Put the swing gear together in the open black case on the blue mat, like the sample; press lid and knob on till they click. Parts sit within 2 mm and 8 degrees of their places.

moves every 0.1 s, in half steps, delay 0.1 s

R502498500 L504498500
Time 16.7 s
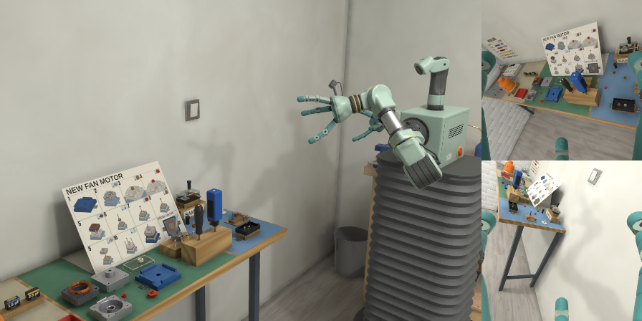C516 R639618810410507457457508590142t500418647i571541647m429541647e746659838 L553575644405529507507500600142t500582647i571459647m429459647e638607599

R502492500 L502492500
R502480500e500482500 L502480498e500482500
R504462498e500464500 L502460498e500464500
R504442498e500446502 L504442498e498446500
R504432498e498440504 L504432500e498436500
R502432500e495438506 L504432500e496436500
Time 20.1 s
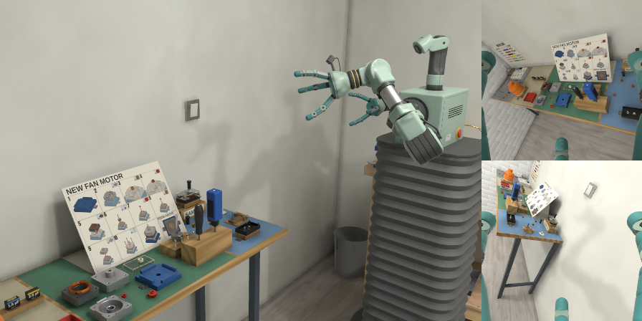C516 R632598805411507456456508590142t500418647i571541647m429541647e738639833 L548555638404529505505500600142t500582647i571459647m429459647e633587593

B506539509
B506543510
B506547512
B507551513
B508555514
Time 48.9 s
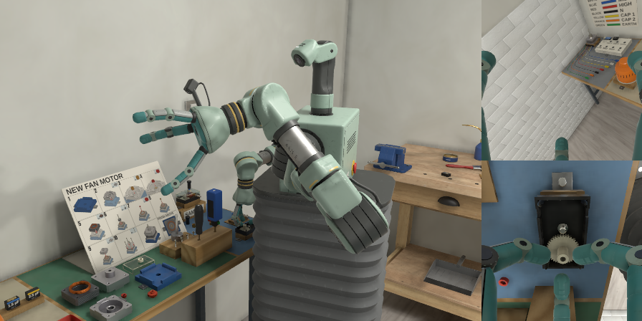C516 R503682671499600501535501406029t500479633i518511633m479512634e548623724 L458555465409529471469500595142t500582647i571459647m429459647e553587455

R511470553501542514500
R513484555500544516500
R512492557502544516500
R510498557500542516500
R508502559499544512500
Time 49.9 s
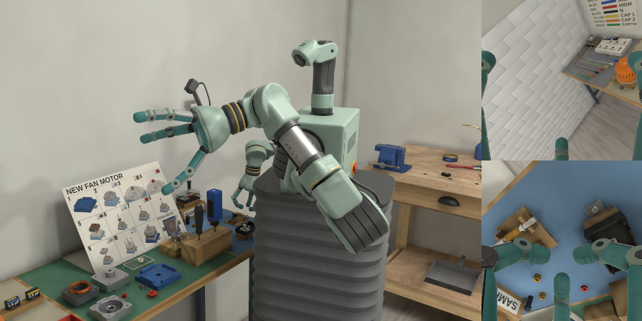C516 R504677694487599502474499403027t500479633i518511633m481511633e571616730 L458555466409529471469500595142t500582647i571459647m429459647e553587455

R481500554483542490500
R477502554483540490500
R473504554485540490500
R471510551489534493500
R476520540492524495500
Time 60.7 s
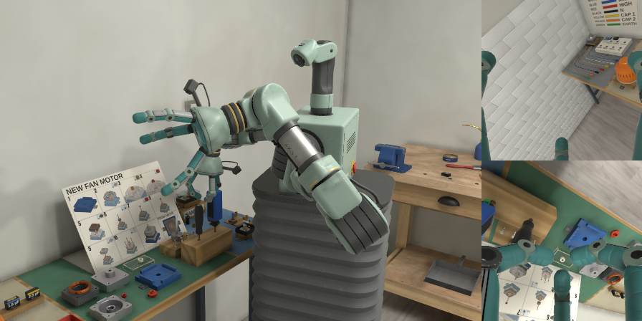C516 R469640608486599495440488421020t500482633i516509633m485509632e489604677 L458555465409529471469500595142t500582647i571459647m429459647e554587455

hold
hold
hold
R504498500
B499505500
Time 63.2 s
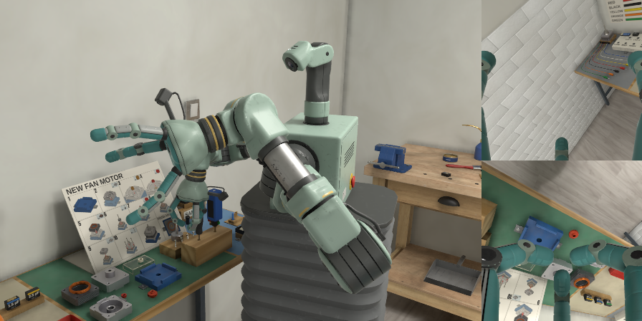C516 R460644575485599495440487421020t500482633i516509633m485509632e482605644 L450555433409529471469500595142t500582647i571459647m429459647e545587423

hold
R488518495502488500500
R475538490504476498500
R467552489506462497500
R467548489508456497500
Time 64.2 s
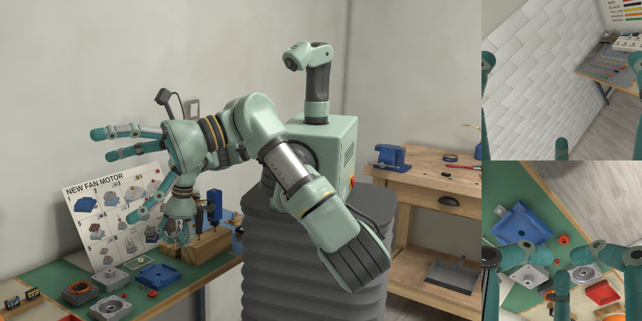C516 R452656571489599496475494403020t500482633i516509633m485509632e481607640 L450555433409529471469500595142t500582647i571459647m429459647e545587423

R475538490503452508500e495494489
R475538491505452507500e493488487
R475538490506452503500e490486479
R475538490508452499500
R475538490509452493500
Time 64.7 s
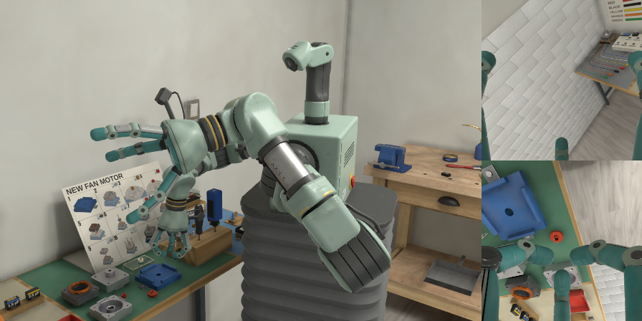C516 R446665569486599495510497401020t500482633i516509633m485509632e479605638 L450555433409529471469500595142t500582647i571459647m429459647e545587423

R473538489509452491500
R473536489509452489500 L504496502
R473536491507452489500
R475536490507452491500
R475542491505452490500
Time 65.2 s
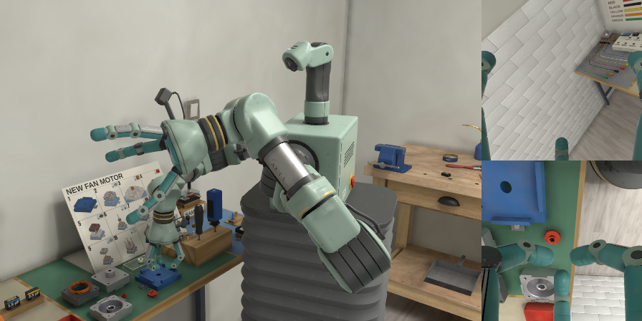C516 R440674566495600498546501411020t500482633i516509633m485509632e477605628 L450555433409529471469500595142t500582647i571459647m429459647e545587423

R475546490505454492500
R479550492503466494500
R487546493502478498500
R494532497
R500514500500496500500
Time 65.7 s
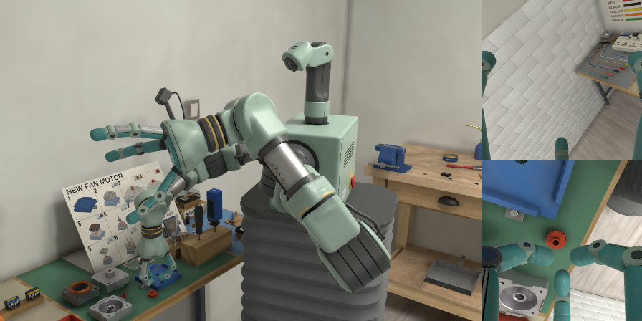C516 R435683565500600500567500426020t500482633i516509633m485509632e477607619 L450555433409529471469500595142t500582647i571459647m429459647e545587423

R502502502
hold
hold
hold
R498510504
R493524507
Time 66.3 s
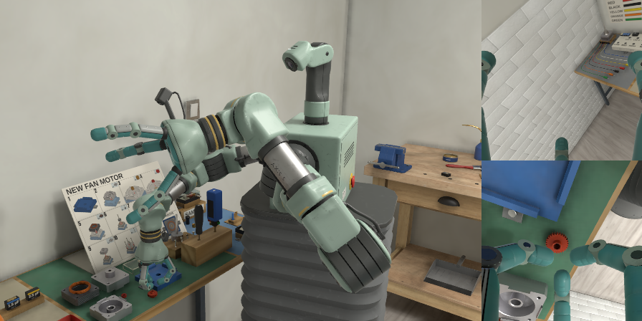C516 R435686564500600500568500427020t500482633i516509633m485509632e477609618 L450555433409529471469500595142t500582647i571459647m429459647e545587423

R493536507
R497534506
R502528502
R502520502
hold
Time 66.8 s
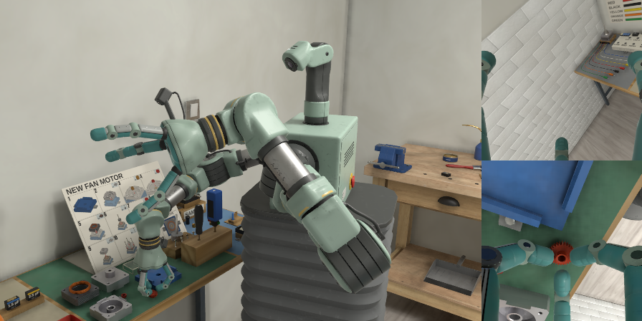C516 R434692565500600500568500427020t500482633i516509633m485509632e478612616 L450555433409529471469500595142t500582647i571459647m429459647e545587423

hold
hold
Rt500504500i497498500m503498500
Rt500505500i496498500m504497500
Ri496498500
Rt500504500i496498500m504497500
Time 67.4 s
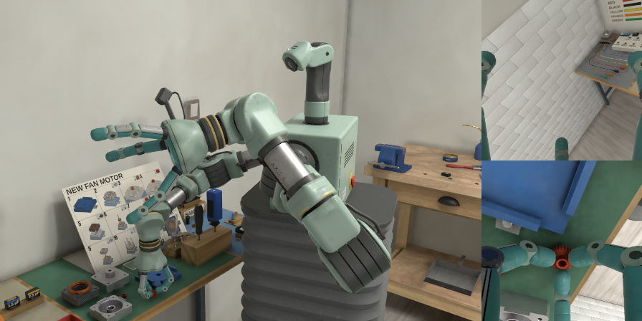C516 R433693565500600500568500427015t500485632i514508632m487508632e478613616 L450555433409529471469500595142t500582647i571459647m429459647e545587423

Rt500504500i496498500m504498500
Rt500499500i501500500m504498500
Rt500502498i496497497m504498497
Rt500505495i492495493m508495493
R504496502t500508495i489494492m509495492
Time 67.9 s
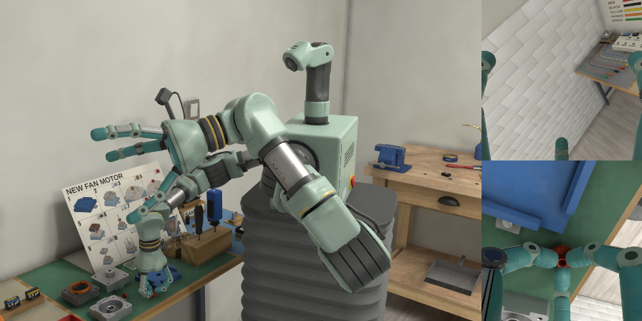C516 R433693565500600500568500427009t500487632i512506632m490506632e478613616 L450555433409529471469500595142t500582647i571459647m429459647e545587423

R506472503500500502500t500506497i492496495m506496495
R512444505500500504500t500505497
R527416509497500512500
R545402514494498520500
R564396522489498527500
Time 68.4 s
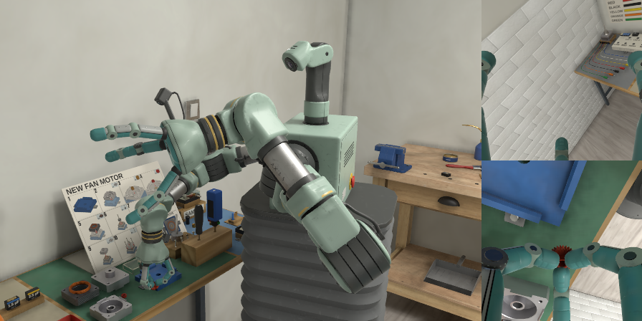C516 R435685566497600499568502427008t500488632i511506632m490505631e477609620 L450555433409529471469500595142t500582647i571459647m429459647e545587423

R578394528487496531500t500506496i491494493m508496494
R585396530487496535500t500507495i490494492m509495493
R591396531488496537500t500508495i489493492m510495492
R593396531488496539500
R593396531488496537500
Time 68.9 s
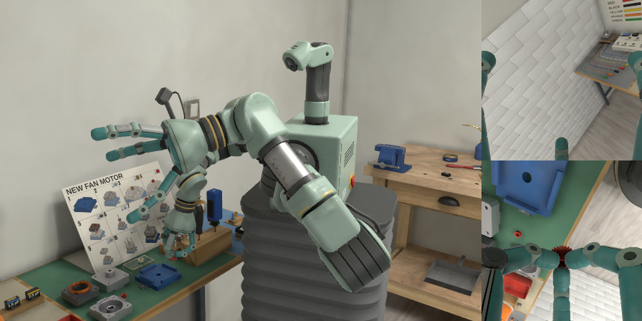C516 R450664572473596491568512428007t500489631i511506632m491505631e480599644 L450555433409529471469500595142t500582647i571459647m429459647e545587423

R591396535491496525500
R588400541499496508500
R582404550507496487500
R575412558515496471500
R569418571518496462500
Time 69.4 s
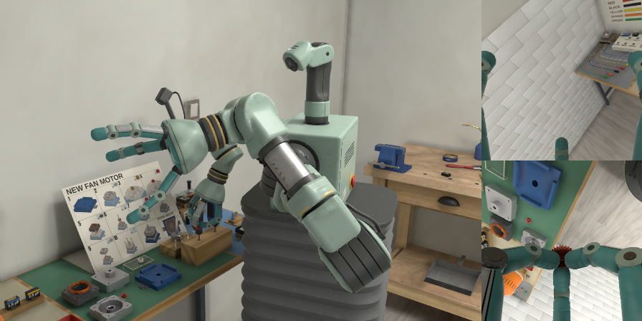C516 R469641581465593489569517429007t500489631i511506632m491505631e485583658 L450555433409529471469500595142t500582647i571459647m429459647e545587423

R566424583518496458500
R563434601516498459500
R555446612511496465500
R546460623509496473500
R537472630506496478500
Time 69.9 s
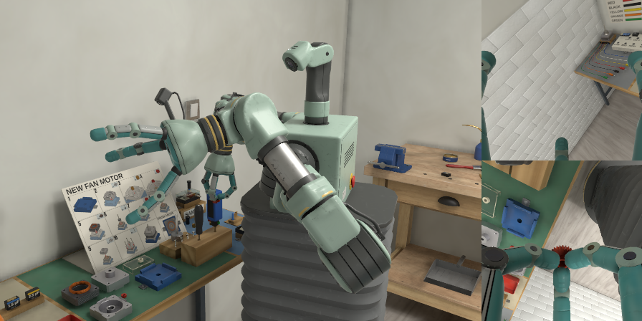C516 R480629599488599498573507432007t500489631i511506632m491505631e492572668 L450555433409529471469500595142t500582647i571459647m429459647e545587423

R529486633505496486500
R525496635
R523510635502496496500
R527518635502496498500
R529532631504496500500
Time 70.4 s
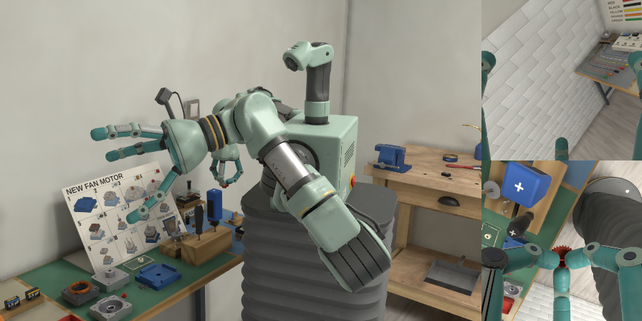C516 R486628627496600500575503434007t500489631i511506632m491505631e515569689 L450555433409529471469500595142t500582647i571459647m429459647e545587423

R534542626
R537558618506496503500
R539570610506496503500
R543584599506496505500
R544594589506496505500
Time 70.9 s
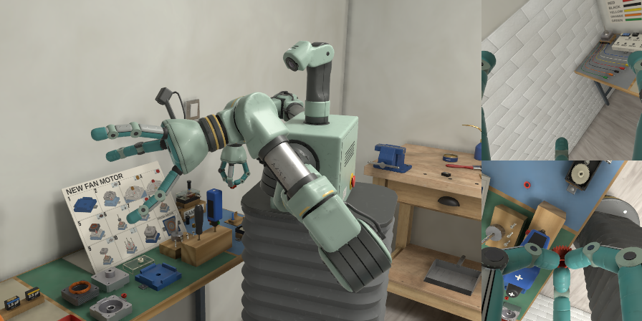C516 R492639652495600502577505436007t500489631i511506632m491505631e541575701 L450555433409529471469500595142t500582647i571459647m429459647e545587423

R547602577507496507500
R547606571509496507500
R546610565506498501500
R542612562497498492500
R535608554491498487500e526530499
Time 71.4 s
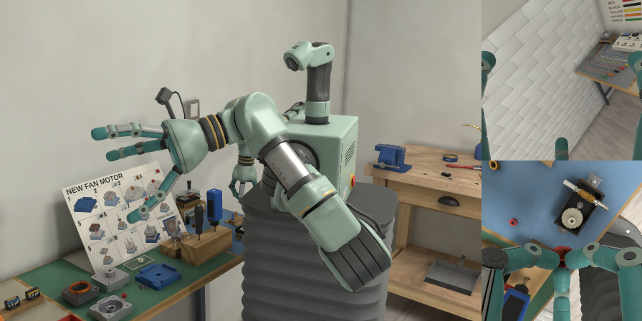C516 R501661668493600506578510438007t500489631i511506632m491505631e560585704 L450555433409529471469500595142t500582647i571459647m429459647e545587423

R528598543489498487500e514524499
R519578528491498491500e502522498
R511560515e494516499
R506538505e494514499
hold
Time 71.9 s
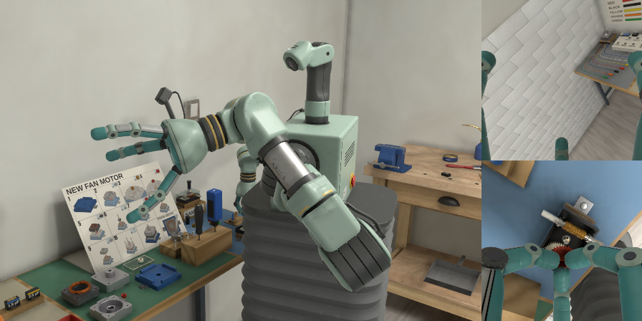C516 R506680675500600500580500439007t500489631i511506632m491505631e563591704 L450555433409529471469500595142t500582647i571459647m429459647e545587423

hold
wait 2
R504500500
R506506501
R508510499
R508512499498500502500
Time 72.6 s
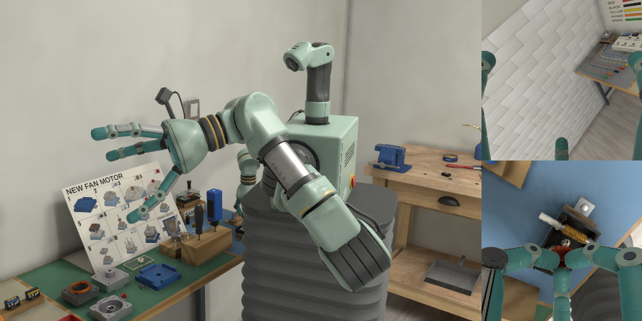C516 R506681675500600500580500439007t500489631i511506632m491505631e562592704 L450555433409529471469500595142t500582647i571459647m429459647e545587423

R508510499
R506512499
R504512498
R502514500
R502512500
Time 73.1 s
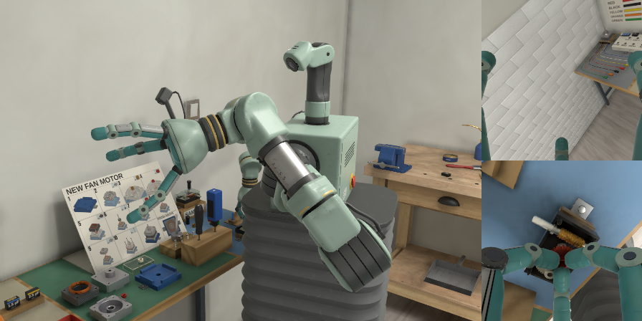C516 R507684675499600499580500439007t500489631i511506632m491505631e563593704 L450555433409529471469500595142t500582647i571459647m429459647e545587423

R502510500
R502508500
hold
hold
hold
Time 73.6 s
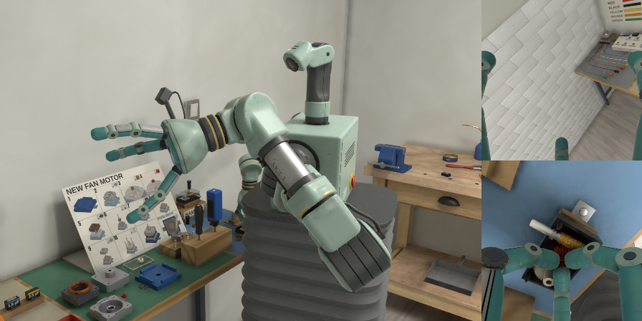C516 R507687675499600499580500439007t500489631i511506632m491505631e562594704 L450555433409529471469500595142t500582647i571459647m429459647e545587423

Rt500505497i491494494m507496495
Rt500502499i497498498m503498498
Rt500499500i501500500m499500500
Rt500498500i502501500m498501500
Rt500497500i502502500m497502500
hold
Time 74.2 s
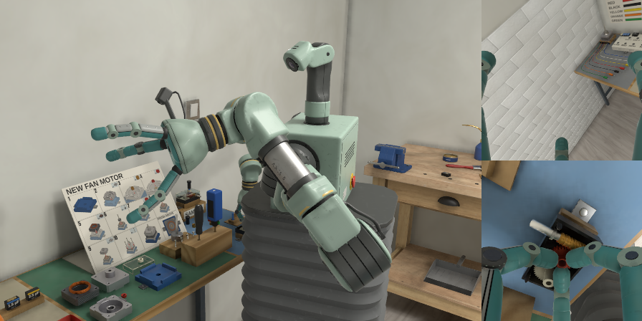C516 R507687675499600499580500439011t500487632i512507632m489506632e562594704 L450555433409529471469500595142t500582647i571459647m429459647e545587423

Ri501501500
hold
hold
R502496498
R502488500
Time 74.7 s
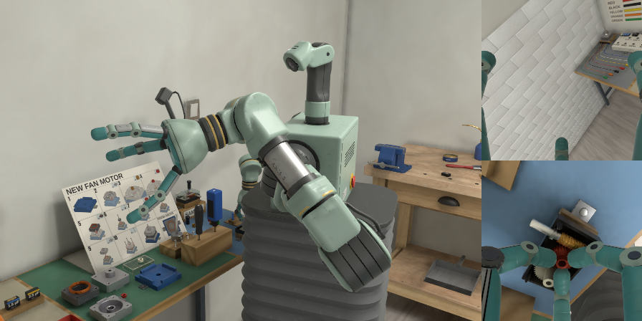C516 R507687675499600499580500439014t500485632i513508632m487507632e562594704 L450555433409529471469500595142t500582647i571459647m429459647e545587423

R499462506502504500500
R496436516504508502500t500499500m499500500
R488434543509518507500
R477452570513528511500m499501501
R461478595509536509500t500499501i501500501
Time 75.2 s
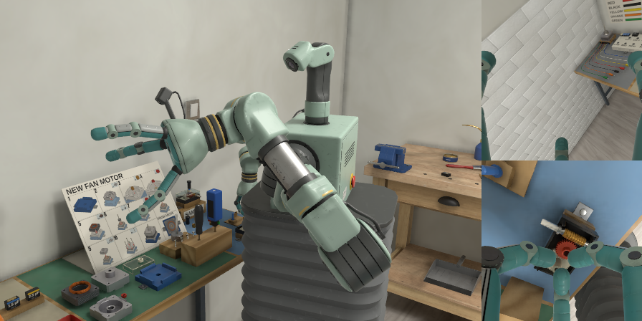C516 R505678679497600502576503435015t500484632i513508632m487508632e565591704 L450555433409529471469500595142t500582647i571459647m429459647e545587423

R446496603500540502500
R436504596492536495500e442498500
R434510582489532491500e432506497
R448518557493520493500e438510496
R468524535496512496500e454512496
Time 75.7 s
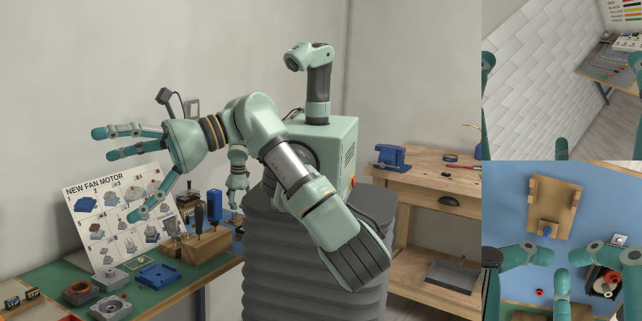C516 R493678698499600501557502418017t500484633i514508633m486508633e560590704 L450555434409529471469500595142t500582647i571459647m429459647e545587423

R488522515e474508497
R499510506500502500500e488504499
Re496502500
hold
hold
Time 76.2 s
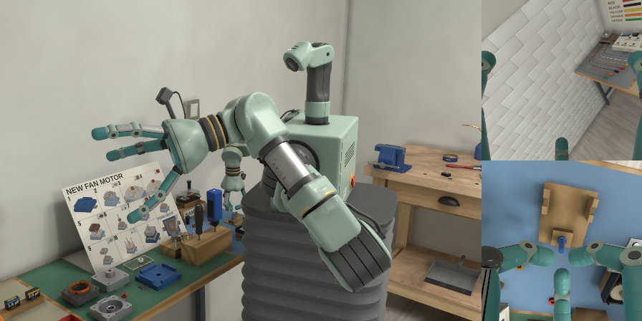C516 R491681701500600500554500416017t500484633i514508633m486508633e554592703 L450555433409529471469500595142t500582647i571459647m429459647e545587423

hold
R500514498
R502530498
R502542498
R502542500
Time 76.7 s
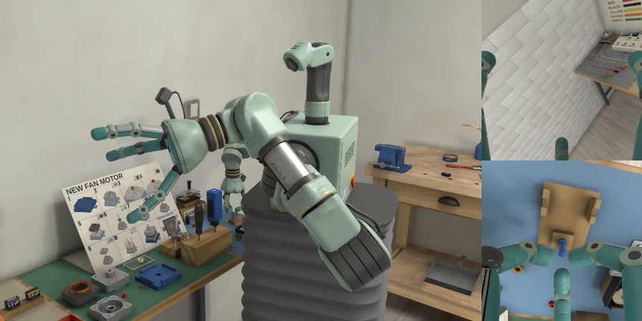C516 R491684701500600500554500416017t500484633i514508633m486508633e554593703 L450555433409529471469500595142t500582647i571459647m429459647e545587423

R500534500
R500524500
hold
R502504500
hold
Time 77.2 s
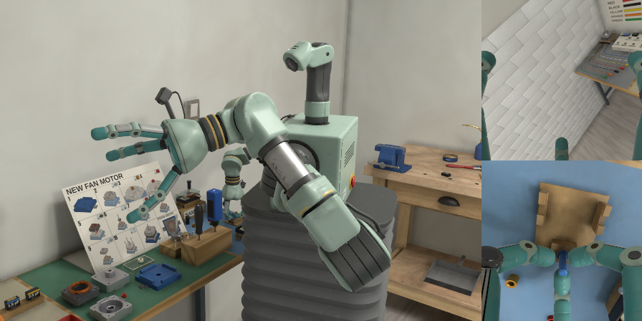C516 R490690701500600500554500416017t500484633i514508633m486508633e552597702 L450555433409529471469500595142t500582647i571459647m429459647e545587423

hold
Rt500505500i495497500m504497500
hold
Rt500505500m504497500
Rt500505500i495497500m505497500
Rt500505500i495497500
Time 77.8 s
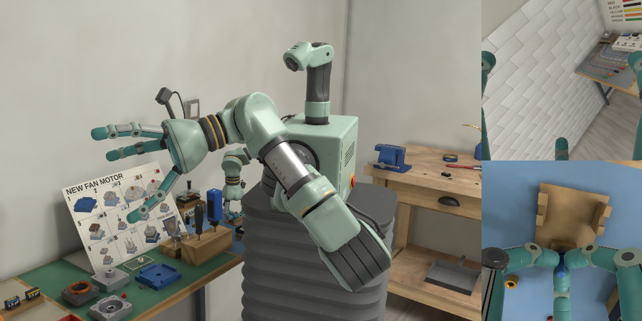C516 R490691701500600500554500416007t500488633i510506633m490506633e552597702 L450555433409529471469500595142t500582647i571459647m429459647e545587423

Rt500500499i499499499m501500499
Rt500502497i496498496m503498496
Rt500504496i494496494m506496494
Rt500505496i493496493m507496494
Ri493496495m507496496
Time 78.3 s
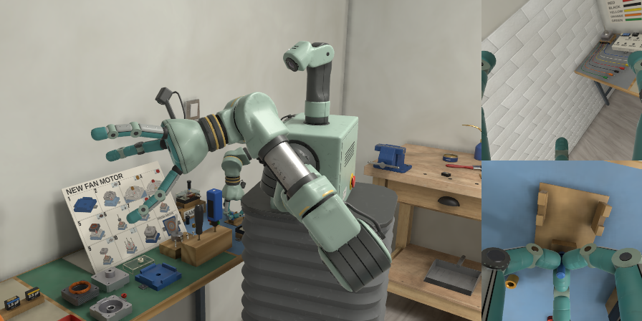C516 R490691701500600500554500416004t500490632i508505632m491505632e552597702 L450555433409529471469500595142t500582647i571459647m429459647e545587423

R502484498m506497496
R502462498
R512442481504502504500
R531436453507508507500t500504498
R552442421509516509500
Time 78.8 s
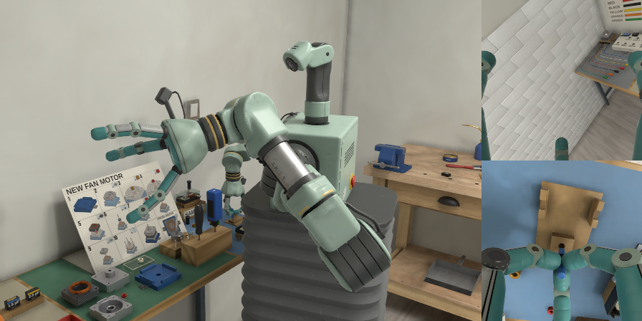C516 R492684699498600502553502415003t500490632i508505632m492505632e556593703 L450555433409529471469500595142t500582647i571459647m429459647e545587423

R564450400505520507500
R566458396500522502500
R562468402492520495500
R550484420491516491500
R534504445491510493500
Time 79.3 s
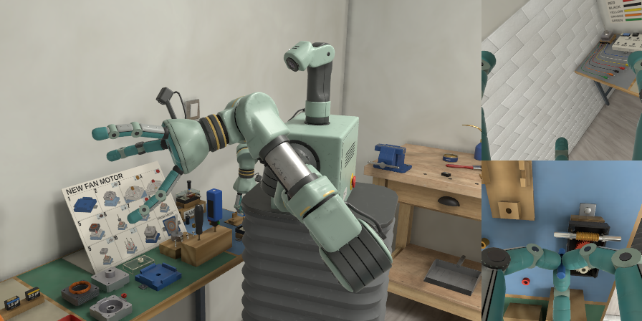C516 R504676681497600503541504409003t500490632i508505632m492505632e565591704 L450555433409529471469500595142t500582647i571459647m429459647e545587423

R519514468
hold
R507506495
hold
hold
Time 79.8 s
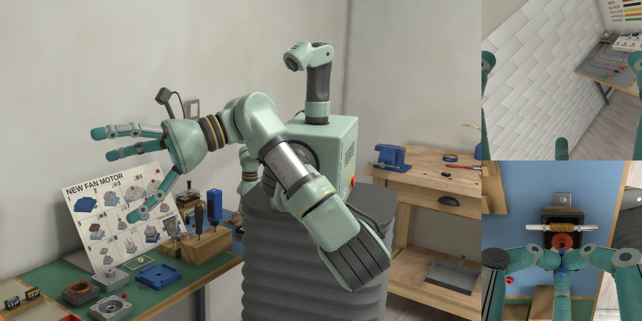C516 R507678675499600500539500408003t500490632i508505632m492505632e565592704 L450555433409529471469500595142t500582647i571459647m429459647e545587423

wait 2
R502502500
R502506500502500502500
R502510500502500504500
R502512500
R502514500
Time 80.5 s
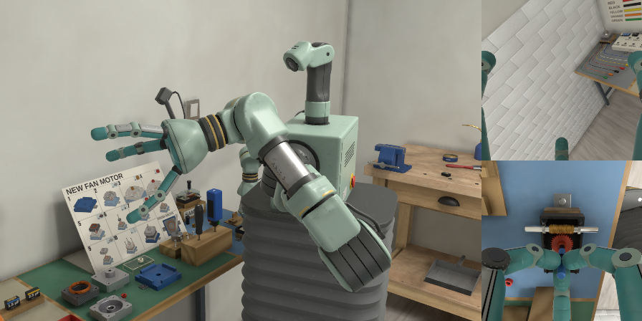C516 R507679675499600500539501408003t500490632i508505632m492505632e566593704 L450555433409529471469500595142t500582647i571459647m429459647e545587423

R502514500500500502500
R502514500
R502512500
R502512500
R502510500
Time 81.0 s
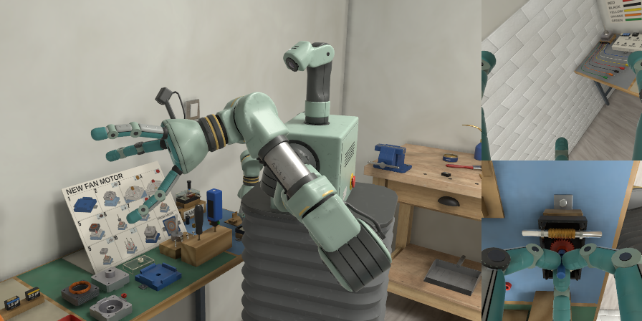C516 R507682675497600500539501408003t500490632i508505632m492505632e566594704 L450555433409529471469500595142t500582647i571459647m429459647e545587423

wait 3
Rt500503498i495497497m504497498
Rt500501499i499499499m501499499
Rt500499500i501500500m499500500
Rt500498500i502501500m498501500
Rt500496500i503502500m497502500
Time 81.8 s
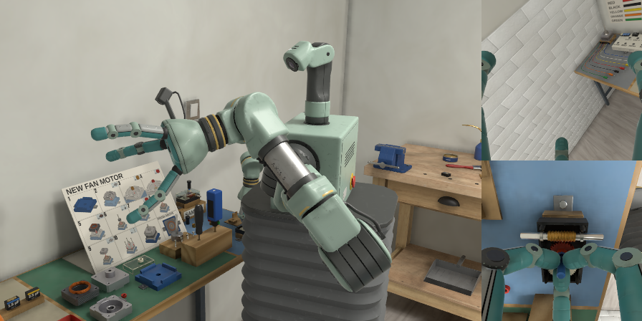C516 R507684675497600500539501408006t500489632i509505632m491505632e565595704 L450555433409529471469500595142t500582647i571459647m429459647e545587423

Rt500495500i504503500m496503500
Rt500491500i509505500m492505500
Ri507504500
hold
Rm497502501
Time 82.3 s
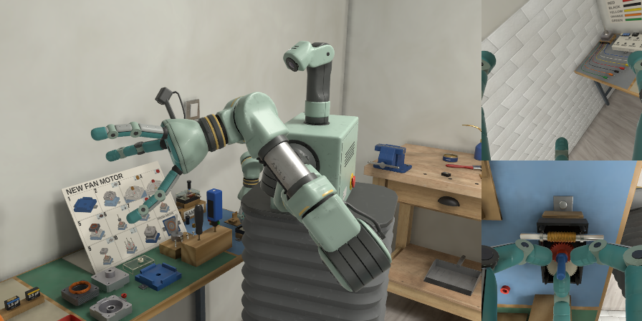C516 R507684675497600500539501408024t500480632i517510632m483510632e565595704 L450555433409529471469500595142t500582647i571459647m429459647e545587423

Rm499501501
R500496498t500500501
R500486498
R500456498
R496422496502502502500e514468503
R485392488505510507500e506460503
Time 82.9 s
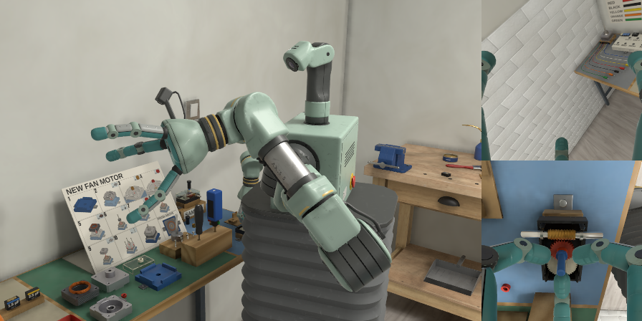C516 R507682675497600500539501408027t500479633i518510632m481511633e566594704 L450555433409529471469500595142t500582647i571459647m429459647e545587423

R472378477511518511500e495458506
R459376468513522515500
R452378461511524515500
R446382459505524513500
R442384456501526512500
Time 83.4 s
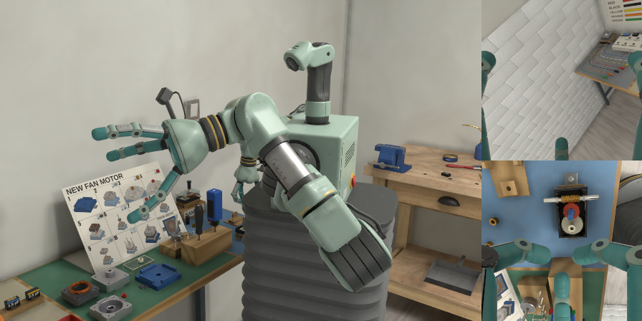C516 R501659671490599507528510404027t500479633i518510632m482511633e564586704 L450555433409529471469500595142t500582647i571459647m429459647e545587423

R434390451501526514500
R429398447500526516500
R419410440500524522500e405462485
R414422435499524526500e400468478
R406438431499524532500e398478474
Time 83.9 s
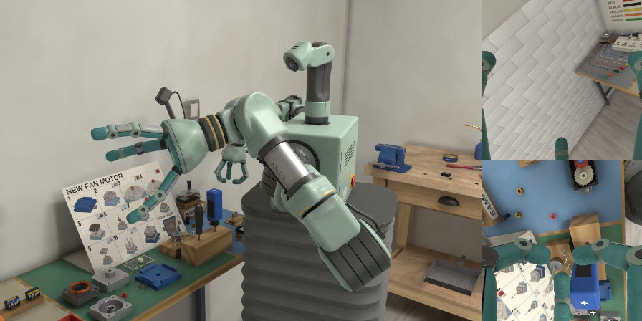C516 R486636661481598511508513401027t500479633i518510632m482511633e548579703 L450555433409529471469500595142t500582647i571459647m429459647e545587423

R403452428498522536500e398488470
R403470428496520540500e407500469
R405482428494518544500
R408496431490518545500
R412504433488516543500
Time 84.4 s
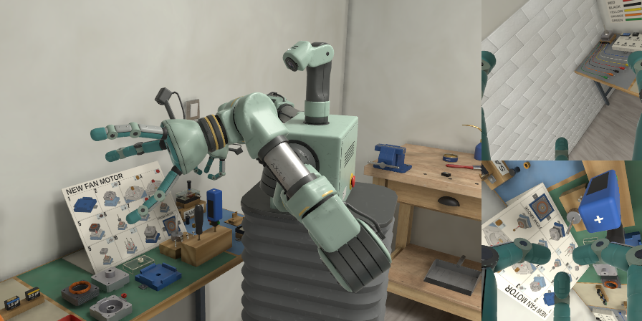C516 R463627644456589514488510401027t500479633i518510632m482511633e524578695 L450555433409529471469500595142t500582647i571459647m429459647e545587423

R408516435483516532500
R404528434478516518500
R402542434474516497500
R406554437474518479500
R413568441475518469500
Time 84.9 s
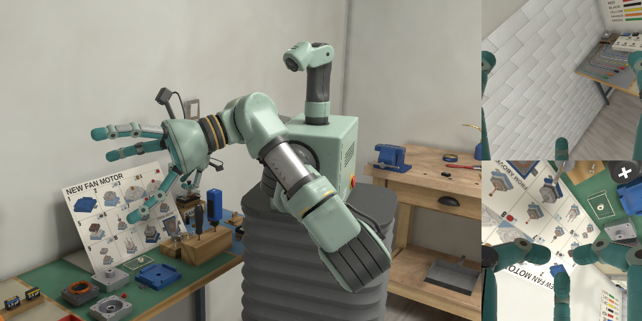C516 R445631632444582509477495403027t500479633i518510632m482511633e511586687 L450555433409529471469500595142t500582647i571459647m429459647e545587423

R421580446477520464500
R428594453479522464500
R436602458484522462500
R441608462488524463500
R445610464490524463500
